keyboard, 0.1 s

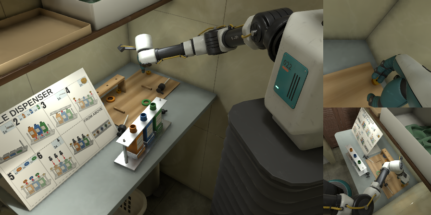R -93 731 1210, 2 100 6, -7 -6 100, 30, tips 15 24 124, 24 69 125, 6 68 125, -10 40 66, -22 39 59. Base. Camera 808, 0 63 77, 100 0 0

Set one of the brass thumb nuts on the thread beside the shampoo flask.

> d6 f5 w12 x1 thumb 0 -2 1 index 0 2 0 middle 1 2 1 little 1 0 1
